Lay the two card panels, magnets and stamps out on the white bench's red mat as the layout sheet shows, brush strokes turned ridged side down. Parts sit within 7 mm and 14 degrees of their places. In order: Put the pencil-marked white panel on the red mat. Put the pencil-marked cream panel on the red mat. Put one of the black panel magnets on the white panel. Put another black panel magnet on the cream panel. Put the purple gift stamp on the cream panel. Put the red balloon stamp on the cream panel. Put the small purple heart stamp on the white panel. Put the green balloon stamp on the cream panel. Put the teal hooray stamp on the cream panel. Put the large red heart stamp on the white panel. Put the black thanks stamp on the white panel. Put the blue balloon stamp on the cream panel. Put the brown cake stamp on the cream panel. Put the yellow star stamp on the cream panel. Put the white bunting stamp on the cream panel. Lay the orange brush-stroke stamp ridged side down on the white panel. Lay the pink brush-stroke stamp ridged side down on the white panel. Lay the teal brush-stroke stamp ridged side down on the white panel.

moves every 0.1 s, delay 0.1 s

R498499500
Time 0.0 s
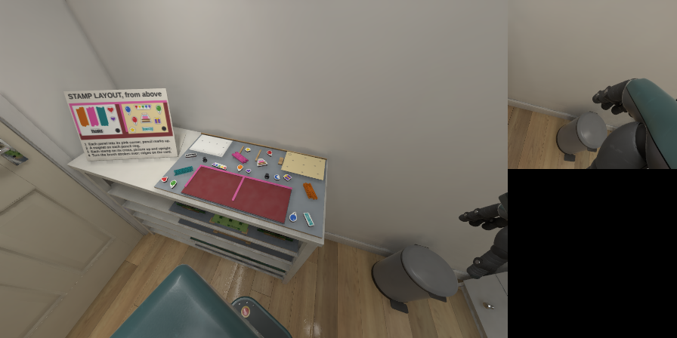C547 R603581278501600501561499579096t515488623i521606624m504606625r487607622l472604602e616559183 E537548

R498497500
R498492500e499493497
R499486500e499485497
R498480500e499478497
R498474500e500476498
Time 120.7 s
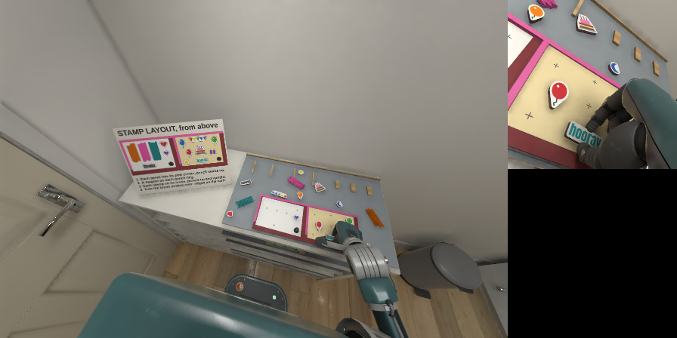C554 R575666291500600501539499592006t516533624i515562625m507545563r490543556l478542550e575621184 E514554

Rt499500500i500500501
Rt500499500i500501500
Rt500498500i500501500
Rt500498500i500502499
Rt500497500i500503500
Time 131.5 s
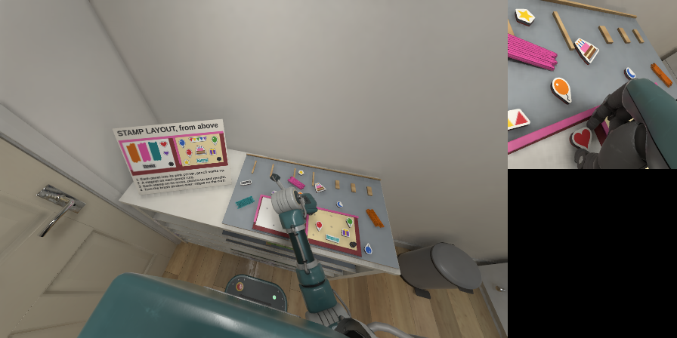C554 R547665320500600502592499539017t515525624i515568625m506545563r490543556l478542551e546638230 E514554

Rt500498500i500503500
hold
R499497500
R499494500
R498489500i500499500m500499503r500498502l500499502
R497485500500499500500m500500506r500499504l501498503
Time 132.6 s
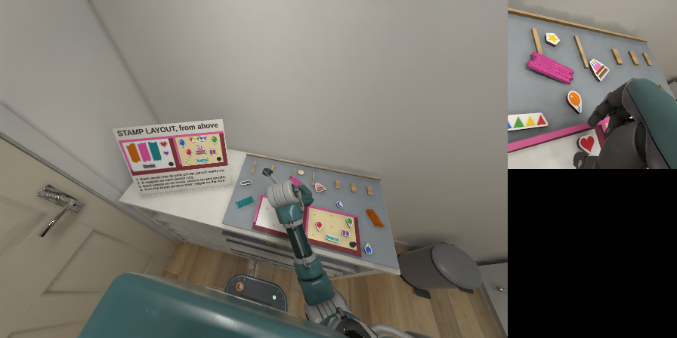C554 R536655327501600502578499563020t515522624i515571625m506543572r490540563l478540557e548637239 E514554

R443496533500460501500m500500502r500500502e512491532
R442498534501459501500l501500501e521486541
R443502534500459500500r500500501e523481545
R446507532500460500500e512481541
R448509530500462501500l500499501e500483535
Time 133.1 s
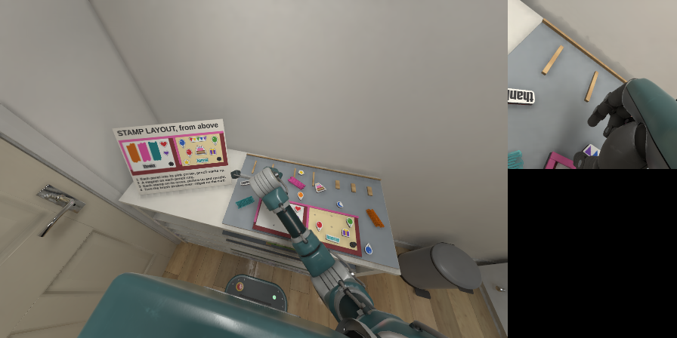C554 R508654345502600501516499599020t515522624i515571625m506543574r490541566l479540559e555630259 E514554

R457515524500469502500e495488526
R469518518501478502500e495491518
R484514509501489501500
R494505502501496501500
hold
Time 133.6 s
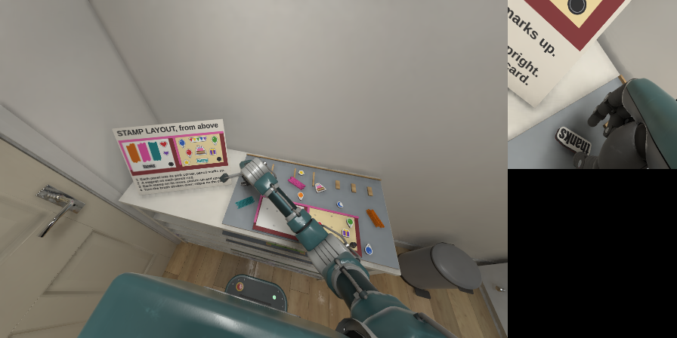C554 R492661354501600501476499597020t515522624i515571625m506543574r490540566l479539560e553626267 E514554

hold
R500506499
R500511499
R500513499
R499511499
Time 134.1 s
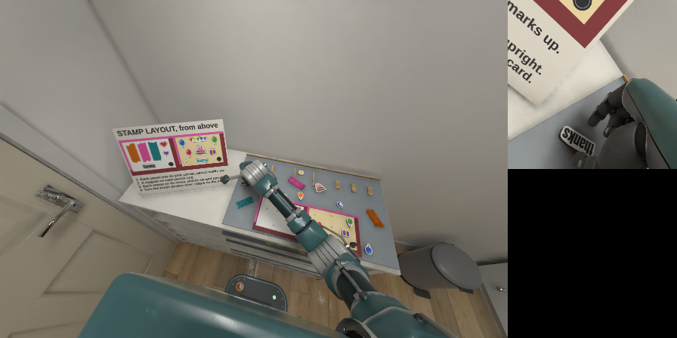C554 R492664354500600502475498597020t515522624i515571625m506543574r490540566l479539560e553626266 E514554

R499508499
R499506499
hold
Rt500501500
hold
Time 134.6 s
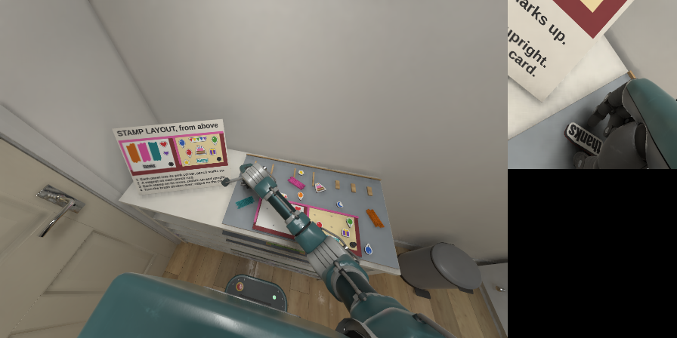C554 R492667354500600502475498597020t515522624i515571625m506543574r490540566l479539560e552627266 E514554

hold
Rt500505500i499496500
Rt500511500i500490500
Rt500512500i500489500
Rt500505500i500497500
Rt501506498i501495498m500500499r500500499l500501499
Rt501509497i501492497m500500497r500500497l501500497
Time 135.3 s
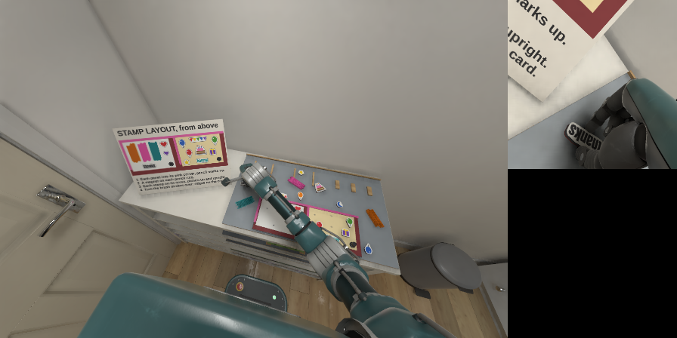C554 R492667354500600502475498597009t514529625i515562625m506543574r490540566l479539560e552627266 E514554

R499501500l501501497
Ri501494499m500500497r500500497
R499499499m500500497r500500497l501500498
R500496499m500500497l500500498
R500491499i501493498m500500497r500500497l500500498
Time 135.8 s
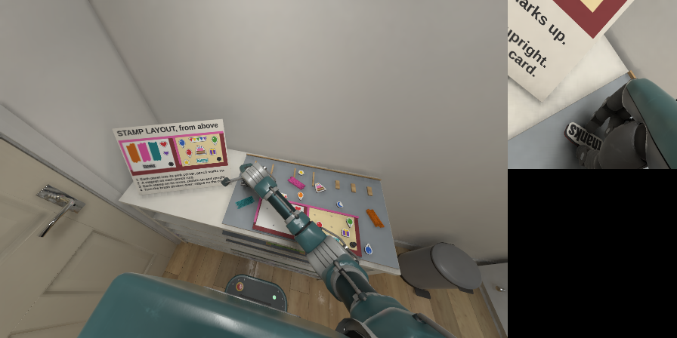C554 R492666354500600502475498597007t515530624i516561625m507544570r490540561l479539556e552627265 E514554

R499483499
R499483499m500500497r500501497l500501498
R499490500
Rm500500497r500501498l500501498
hold
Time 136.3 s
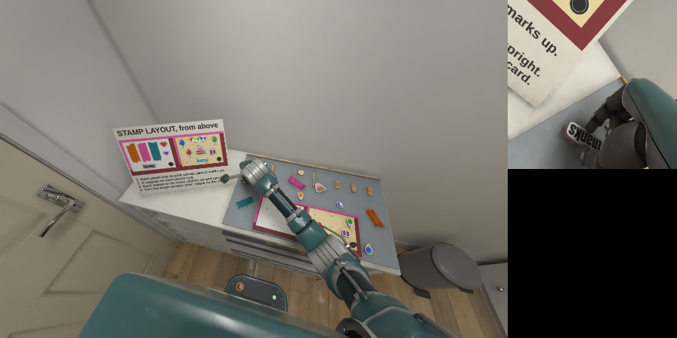C554 R492661354500600502476498597007t515531624i516561625m507544565r490541557l478541552e553626266 E514554

Rm500501498r499501499l500501499
R500495497500497500500
R503487492500490500500
R507483487500481500500i501492498m500501499r500501499l500500499
R510486481500473500500
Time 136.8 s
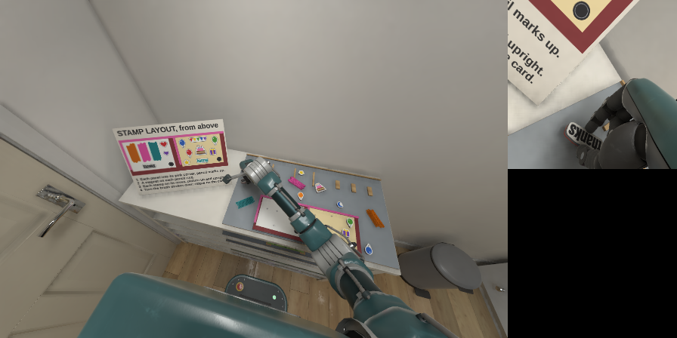C554 R494657351500600502462498593007t515531624i516561625m507545563r490542557l478542551e558625267 E514554

R511491477500467500500
R512494476500464500500
R513496475499463500500
R513497475499462500500
R512498475499462500500
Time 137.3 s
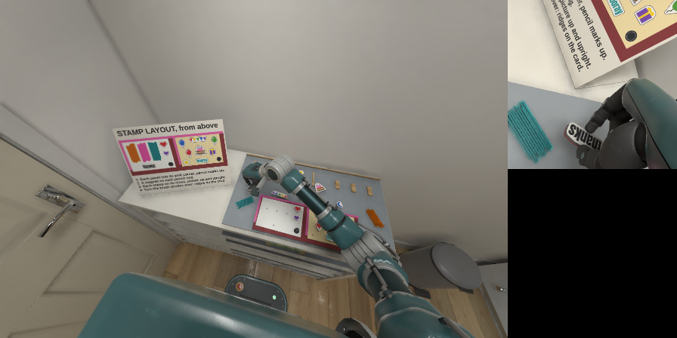C554 R500654339501600502415500552008t515530624i516561625m507545563r490543556l478541551e576618267 E514554

R513499475500462500500
R513500474500462500500
R513500474499463500500
R512500475499463500500
R513501475499462500500
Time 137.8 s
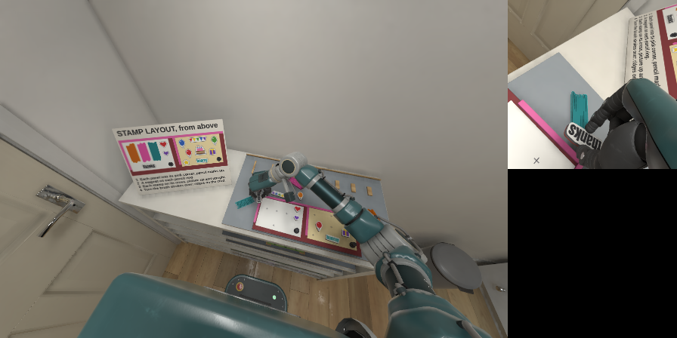C554 R507654326501600502401501488008t515530624i516561625m507545563r490543556l478541551e583611269 E514554

R513501474499462500500
R513501474499462499500
R513502475499462499500
R513503475499462500500
R512505475499463500500
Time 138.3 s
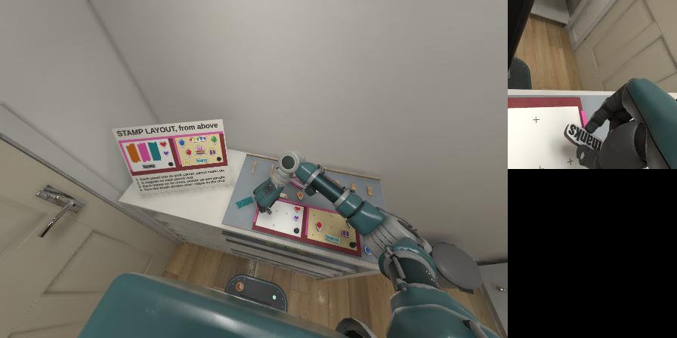C554 R515655313500600502430502428008t515530624i516561625m507545563r490543556l478541551e584607273 E514554

R512507476500464499500
R510511478500469499500
R508515483499476499500
R505517489499485499500
R502517495
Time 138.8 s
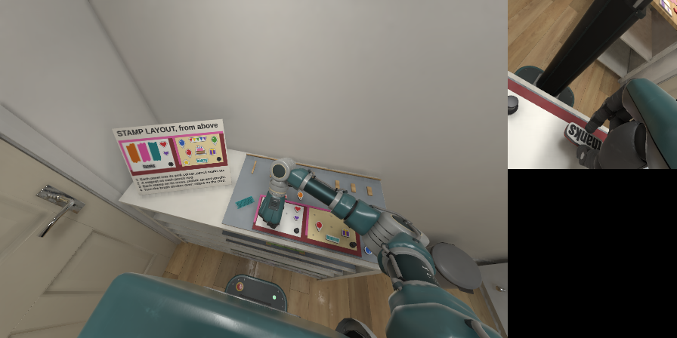C554 R520662304500600502473502404008t515530624i516561625m507545563r490543556l478541551e583607274 E514554

R500514498500498500500
R499509500
R498505500
hold
hold
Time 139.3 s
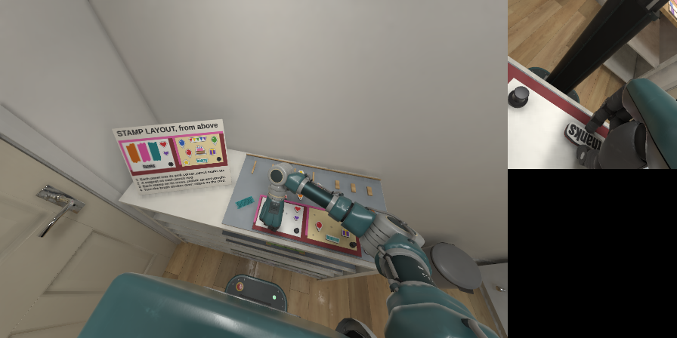C554 R520666304500600501474501403008t515530624i516561625m507545563r490543556l478541551e582608274 E514554

Rt501506499i501494498
Rt500502500i500498500
Rt500499500i500501500
Ri500502500
Rt500499500i500503500
Rt500498500i499503500
Rt500494500i499508500m500500502r500499501l500499501
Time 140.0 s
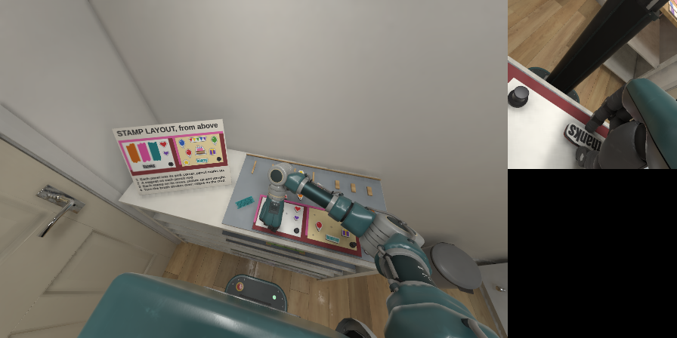C554 R520666304500600501474501403010t515528624i516562625m507545563r490543556l478541551e582608274 E514554

Rt500488500i499514500m500501504r500497503
Rt500487500i499514500m500499505r500498506l500499504
Rt500488500i500506500m499498508r500499504l501499503
Rt500492500i501500500m499498507r500500503l501499506
R499497499r500500502
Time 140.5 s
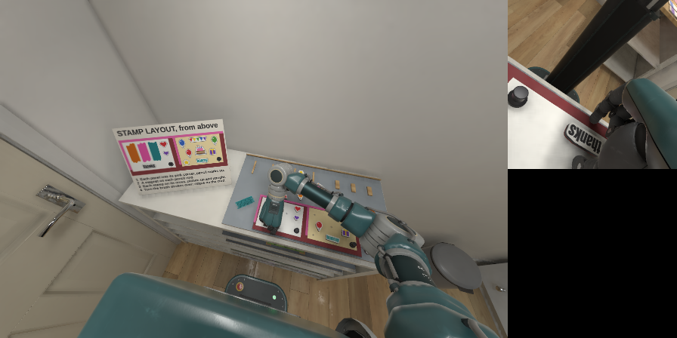C554 R520666304500600502474502403030t515514624i515576625m506544572r490540561l478540555e582608274 E514554

R499493499i500498500m500500502r500500502l500500503
R499489500t501504500m500500501r500500502l500500502
R501485499t500507500r500500502e506492504
R510480496500501499500m500500501r500500502l501500501e517482504
R522478493500503499500r500500502e527478497
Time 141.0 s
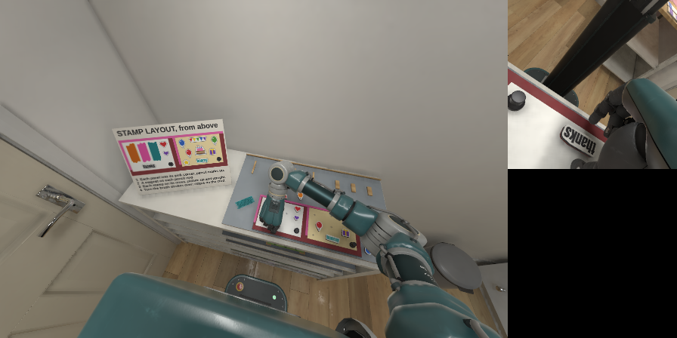C554 R521661304500600502474502404027t515517624i515574625m506543574r490540564l478539559e586604275 E514554

R537482490500505500500e535481484
R549487487500505500500
R556491485500506500500
R558494484499507500500
R559497484499507500500
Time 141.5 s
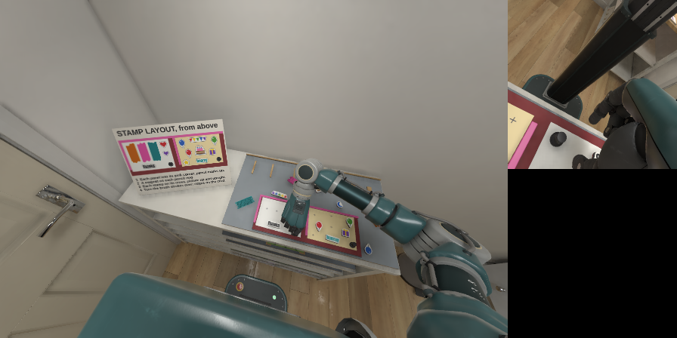C554 R544653298500600502465502406025t515519624i515574625m506543574r490540566l479539559e605595260 E514554

R559498484500506500500
R559500484500506500500
R559502484500506499500
R559503484500507499500
R558504484500507499500e515478471
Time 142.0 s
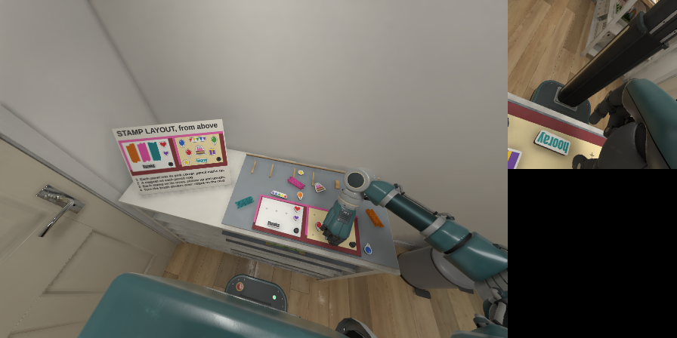C554 R575653290500600501454501411025t515519624i515574625m506543574r490540566l479539559e618585240 E514554

R557507485499506500500
R554511486500505500500
R543518488500505499500
R530522491500504499500
R515516495
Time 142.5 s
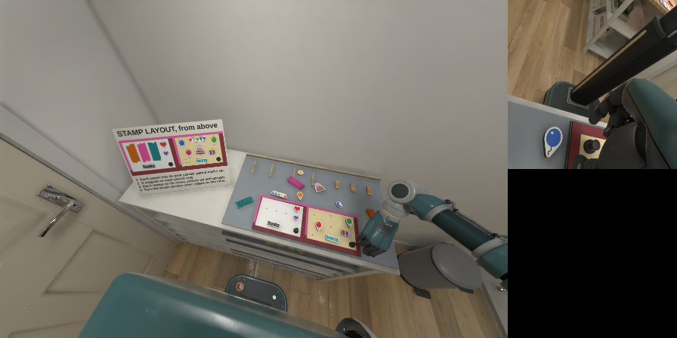C554 R602660283500600501445501417025t515519624i515574625m506543574r490540566l479539559e621580232 E514554

hold
hold
hold
hold
hold
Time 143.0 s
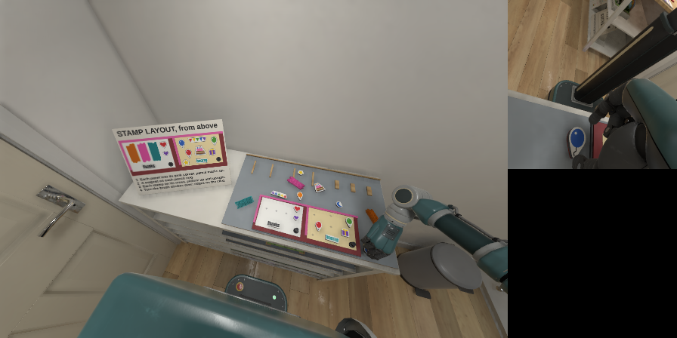C554 R605663282500600501444501417025t515519624i515574625m506543574r490540566l479539559e621580231 E514554

R498505500t500494500i500506500
R498510500
R498511499
R498509499
R498507500
R499506500
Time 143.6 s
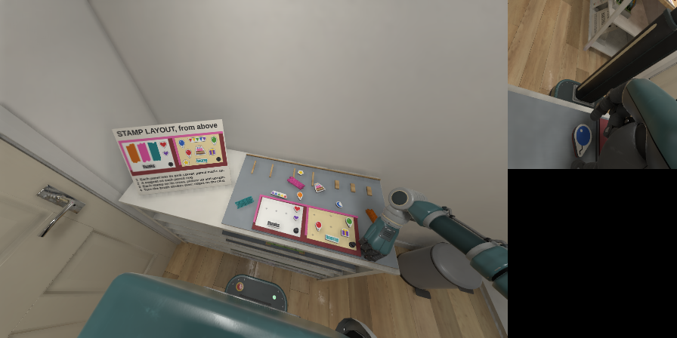C554 R605668282500600500444500417034t515513624i515580625m506543574r490540566l479539559e619583233 E514554

hold
hold
Rt500503500i500497500
Rt500509500i500492500
Rt500512500i500488500
Rt500512500i500488500
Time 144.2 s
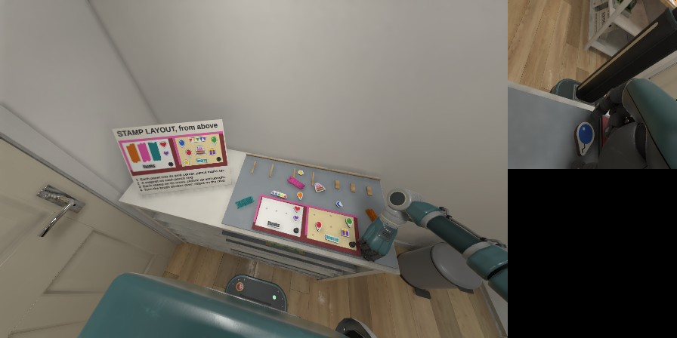C554 R605668282500600500444500417026t514518624i515575625m506543574r490540566l479539559e620583233 E514554

Rt501503500i501497500
Rt501506499i501493499m500500497r500500497l500500498
R499501499t501507498i501492498
Ri501491499m500500497r500500497l501500497
R499500499i501491499m500500497r500500497
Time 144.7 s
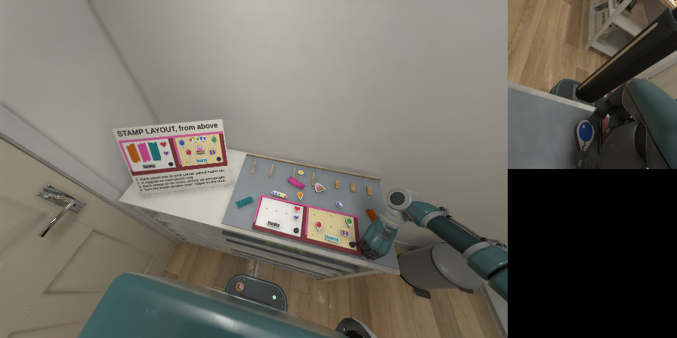C554 R605668282500600500444500417019t515523624i515572625m506543571r490540563l479539557e620583233 E514554

R499498499m500500497l501501498
R499494500t500507499m500500497r500500497l500500498
R499486500i501493499m500500497r500500497l500500498
R499481499t500504500i500497499m500500497r500501498l500500498
R499486499t501504500m500501498l500501499
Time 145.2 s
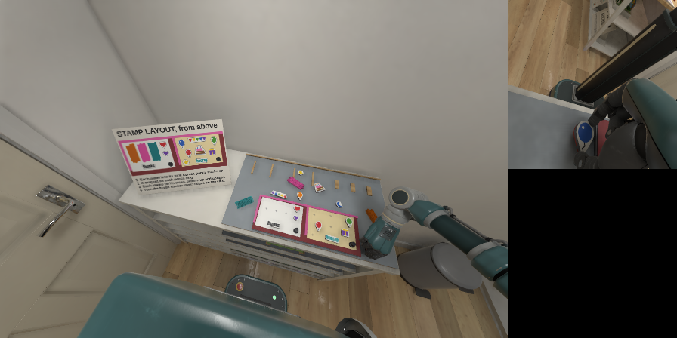C554 R605664282500600501444501417020t514522624i515571625m506543566r490540559l479540554e620581231 E514554

Rm500501500r500502500
Rm500500502r500501501l500500501
hold
R498498499500501500500
R495491501500507500500
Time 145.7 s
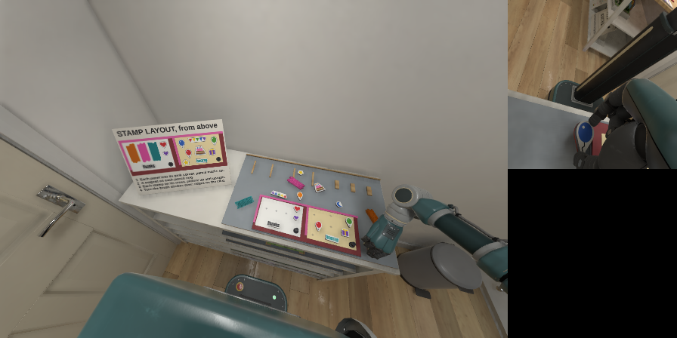C554 R605662282500600500444500417020t515522624i515571625m506544567r490541560l478540554e620581231 E514554

R492484505500514500500
R487484509500524500500
R483489511499532501500
R482493512499536501500
R481495513500538501500e503493488
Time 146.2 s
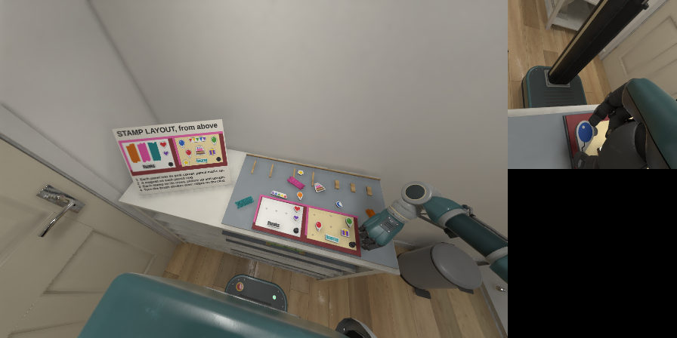C554 R598657287500600499413499450020t515522624i515571625m506544567r490541560l478540554e621578228 E514554

R480496513500539501500t500506499i501494499e504489485
R481497513501539501500t500507499m500500499r500500499l500501499
R481498513501538502500i501493499m500501498r499501498
R481499513501538502500t501508498i501492499m500500497l500501498
R480499513501539501500m500500497r500501498l500501498
